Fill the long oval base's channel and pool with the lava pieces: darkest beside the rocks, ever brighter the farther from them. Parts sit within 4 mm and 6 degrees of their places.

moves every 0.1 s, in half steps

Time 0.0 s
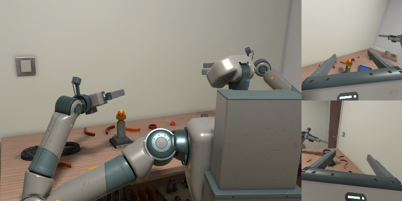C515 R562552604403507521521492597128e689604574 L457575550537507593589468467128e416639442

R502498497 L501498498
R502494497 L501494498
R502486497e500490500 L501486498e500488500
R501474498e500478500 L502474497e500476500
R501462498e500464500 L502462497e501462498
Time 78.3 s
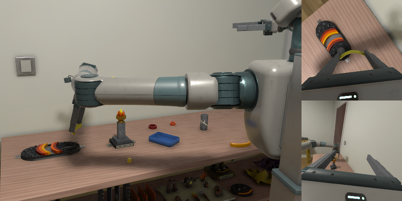C515 R599503611401507511511492599128e728555593 L414619571475597501504500600103e451555486

L409516401495444526500
L418524410495448524500
L429532421495454521500
L448532439495466516500
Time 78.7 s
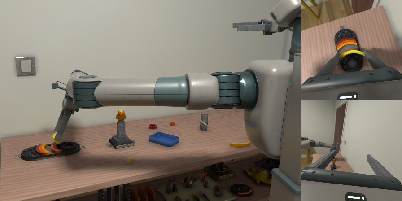C515 R599503611401507512511492599128e728555593 L396623553461591487467500594103e451555482

L463528456494478511500
L481518476497488508500
L492510487
L501504496499498502500
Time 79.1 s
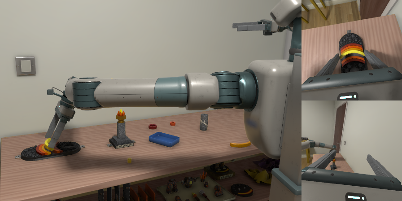C515 R599503611401507512511492599128e728555593 L391628547458589480457500590103e451556482

hold
hold
L501496498
hold
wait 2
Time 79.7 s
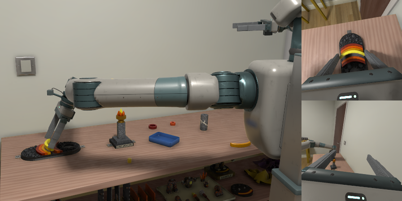C515 R599503611401507512511492599128e728555594 L391628547458589480457500590103e451556482

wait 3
L503498500
L503500500502500501500
L503504500
L501506498
L501508498
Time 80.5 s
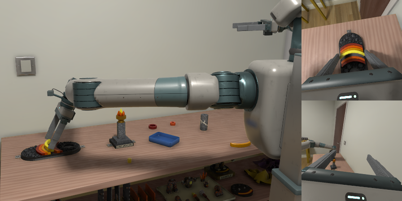C515 R599503611401507511511492599128e728555593 L391629547458589480457500590103e451556482

L501510498
L501510498
L502510497
L501510498
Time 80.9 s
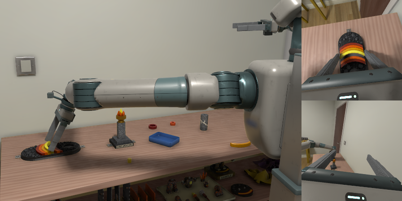C515 R599503611401507511511492599128e728555593 L391631547458589480457500590103e451557483

L501508498
L501504498
hold
hold
L501498498
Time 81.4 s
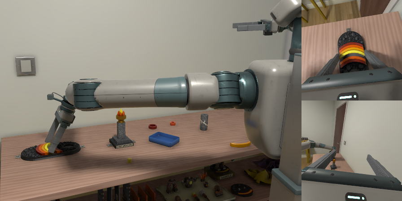C515 R599503611401507512511492599128e728555593 L391633547458589480457500590103e451557483

hold
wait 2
L501498498500500500510
L501498498500500500509
hold
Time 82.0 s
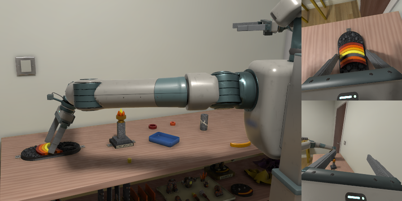C515 R599503611401507512511492599128e728555594 L391633547458589480457500590112e451557483

hold
L501484498
L502464497
L501438498
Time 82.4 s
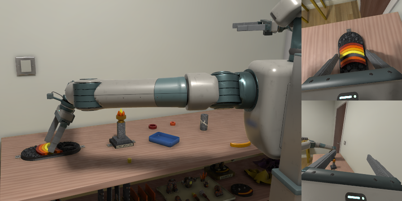C515 R598503611401507511511492599128e728555593 L391631547458589480457500590112e451557483

L503420500
L512408501500506500500
L526404502500516500500
L548402506500530500506
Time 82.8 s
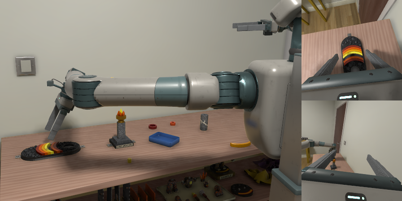C515 R598503611401507511511492599128e728555593 L392616548458589482460500592112e451554480

L569404511500544500500
L584404514500554500500
L593406516500558500500
L597408517500562500500
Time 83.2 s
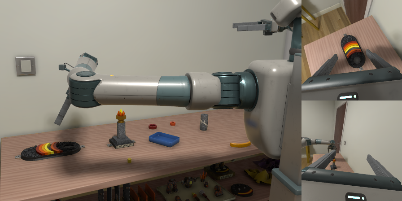C515 R599503611401507511511492599128e728555593 L406599550453588495490500599118e452550470

L601414517500564500500
L606428518500568500500
L612450520500570497500e504498464
L616470521500572497500e506502465
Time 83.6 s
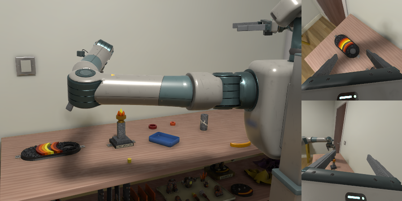C515 R599503611401507511511492599128e728555594 L424586553455588514530500595118e453548461

L619486521500574497500e507504468
L620496519500574497500
L620500519500574497500
L622500520500574497500
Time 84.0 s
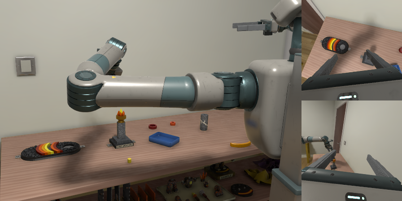C515 R598503611401507511511492599128e728555594 L442585557464588530565500576118e454548455

L622498520500574497500
L623498519501574498500
L621500517501574498500
L623500516501574498500
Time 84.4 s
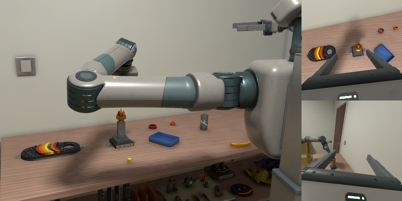C515 R599503611401507511511492599128e728555594 L465585561483588543594501535118e455548452

L623500516498574499500
L624498517498574499500
L623498516498574499500
L621498515500574497500
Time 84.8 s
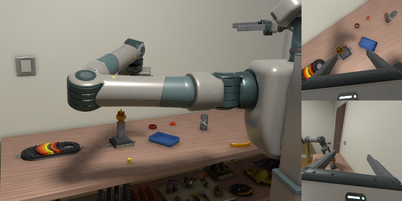C515 R599503611401507512511492599128e728555594 L487585564504589546600501490118e454548457

L622498513500574497500
L622498510501574498500
L622498510501574498500
L620498509500572500500
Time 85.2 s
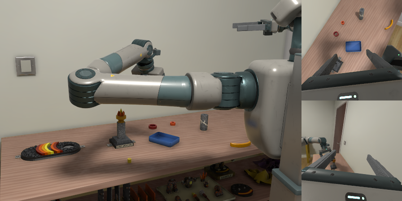C515 R599503611401507512511492599128e728555594 L508585566524589539585501447118e452548469

L618498508498572499500
Re498502503 L618498508498572499500e499500616
L617498509498574499500
L616496508500574500500
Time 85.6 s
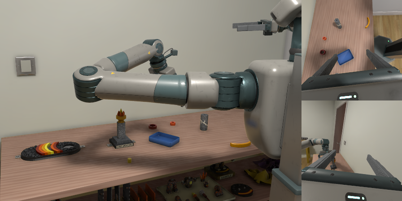C515 R598503611401507512511492599128e727555594 L529585568539589524553500415118e451549489

L617498507500572500500
L615498505501572498500
L615498505501572498500
L614498507500572500500
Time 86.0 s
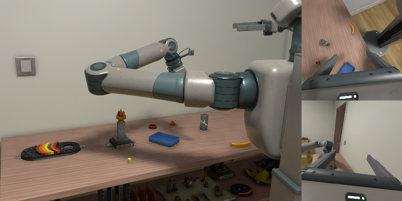C515 R599503611401507512511492599128e728555594 L549585569545589505510500400118e456549515

L614498507500572500500
L612502506500572500500e580502651
L612506506500572500500
L610520506500572500500
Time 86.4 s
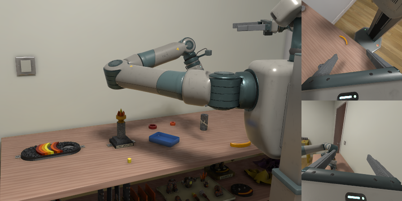C515 R599503611401507512511492599128e728555594 L567585571543589486471500404118e470550542

L607540507501570498500
L601562507501568498500
L597576507501564498500
L592584506500562500500e618550589
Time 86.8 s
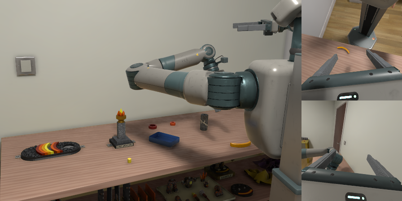C515 R599503611401507512511492599128e728555594 L586593573533589469432500426118e490557564

L588588505500560500500
L581590508502556501500
L572592506503548500500
L558592505503540500500
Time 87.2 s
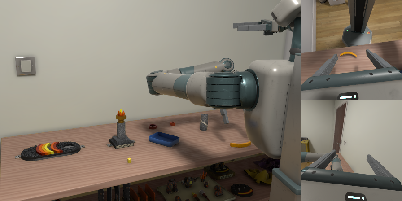C515 R599503611401507512511492599128e728555594 L603611574518589458409499459118e511566577

L542592504501528498500
L526580502501518498500
L513558499
L504534498503504500500
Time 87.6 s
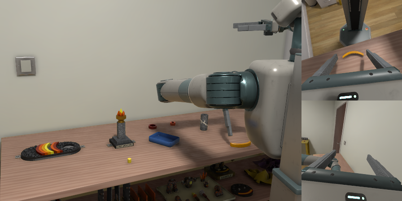C515 R599503611401507512511492599128e728555594 L609626575512589456404500472118e520575579

L500518497
hold
L498502499
hold
hold
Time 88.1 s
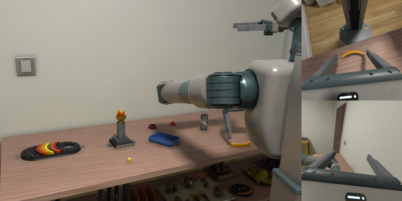C515 R599503611401507512511492599128e728555594 L609629575512589456404500473118e521577579

hold
hold
L497500498
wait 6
L498508493
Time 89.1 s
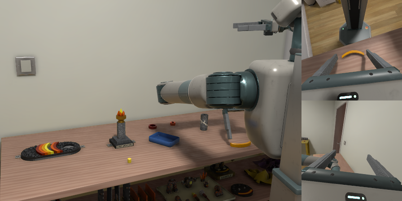C515 R599503611401507511511492599128e728555594 L609629575512589456404500473118e520577578

L496520492
L496526492
L496524495
L498518496
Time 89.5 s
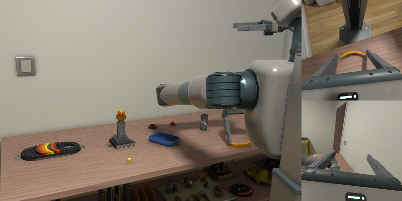C515 R599503611401507511511492599128e728555594 L609633574512589456404500473118e520579578

L498512496
hold
L498502499
hold
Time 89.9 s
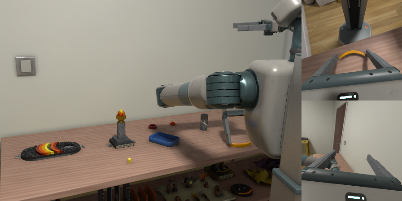C515 R599503611401507511511492599128e728555594 L609635574512589456404500473118e520580577

L498500499500500500480
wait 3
L500498497500500500492
hold
hold
L498472499
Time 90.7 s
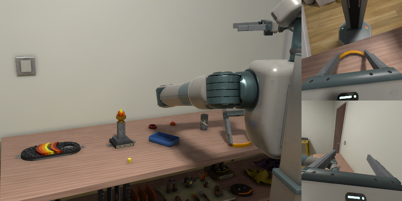C515 R599503611401507511511492599128e728555594 L609635574512589456404500473103e520580577

L498444499
L498418499
L497408498500498500500e494444511
L484404495500488500500e476440502
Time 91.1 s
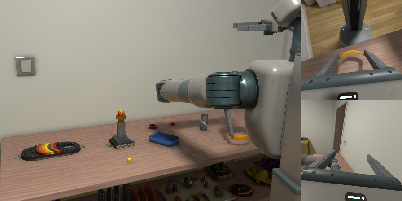C515 R599503611401507511511492599128e728555594 L608623574512589457404500473103e520573579

L466404492500476500500
L443406490498460499500
L424408489498450499500
L414408489498442499500
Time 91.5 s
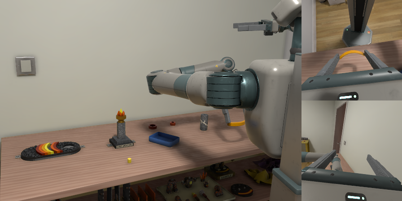C515 R599503611401507511511492599128e728555593 L600606573521589460412500453103e506563574

L412408488500440500500
L411412489498438499500
L407418488497436500500e386446406
L401434489497434500500
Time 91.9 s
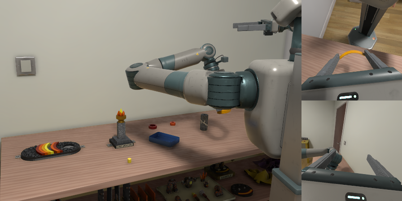C515 R599503611401507511511492599128e728555593 L584591572535589471436500423103e485554559

L398450490500432500500
L396470490500430500500
L393486491500428500500
L393494491499428502500
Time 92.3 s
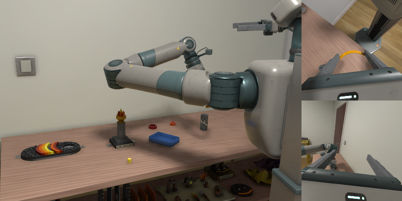C515 R599503611401507511511492599128e728555594 L565584570544589489475500403103e466550536

L393498491499428502500
L393498491500428500500
L393498491500428500500
L391498489500428500500
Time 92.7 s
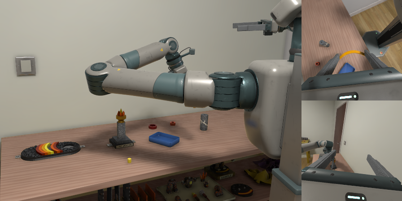C515 R599503611401507511511492599128e728555594 L545584569545589509520500402103e455550509

L391500489499430502500
L388500490499428502500
L388498490499428502500
L388498490502428501500
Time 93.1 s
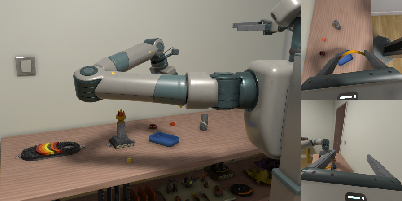C515 R599503611401507511511492599128e727555594 L525584567536589527561499421103e451549485

L389498488502428501500
L388498487500428503500
L388496487499428502500
L387498489499428502500
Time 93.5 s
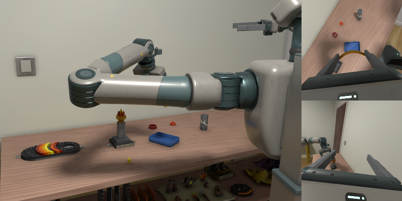C515 R599503611401507511511492599128e727555594 L505584565521589540589500455103e452549467

L385498487500428500500e507502443
L386498486502428501500
L387496484502428501500
L387498484500428503500
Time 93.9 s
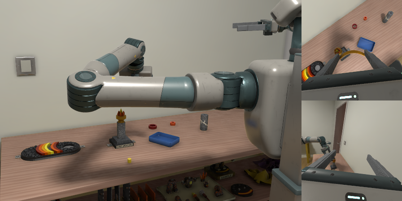C515 R598503611401507511511492599128e727555594 L484584563501589546600499498103e454549457

L386498483499428502500
L386498483499428502500
L387496481499428502500
L388496480500428503500
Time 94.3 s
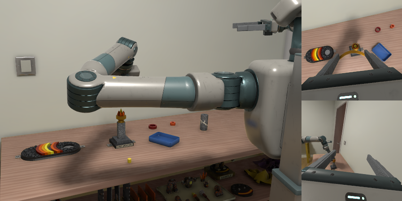C515 R599503611401507512511492599128e728555594 L466584561484589542593499537103e455548454

L388498480500428503500
L388498480500426503500
L388498480499426502500
L391502479499428502500
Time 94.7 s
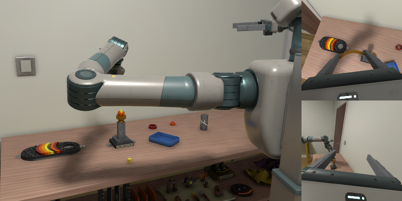C515 R599503611401507512511492599128e728555594 L442584557465589529563500578103e454547457

L391512479499428502500
L392530478500428503500
L394550479500428503500
L398568480500432503500
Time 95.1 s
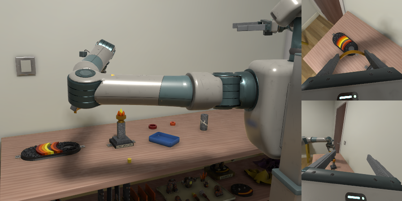C515 R599503611401507512511492599128e728555594 L423589553456589510523500597103e453548463

L403580480499436502500
L407586481499438502500
L411588482500440503500
L420590484500444503500
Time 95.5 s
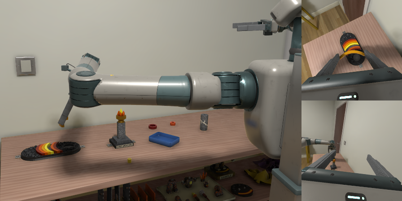C515 R599503611401507512511492599128e728555594 L405604550456589492483500599103e451551472

L432592485500452503500
L450594490500464500500
L466590492500476500500e499518542
L482570497502486501500
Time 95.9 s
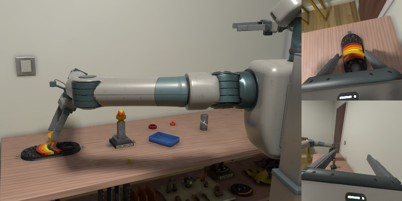C515 R598503611401507512511492599128e728555593 L395619548459589481460501592103e451555481

L494546498
L501524498
L503512500
hold
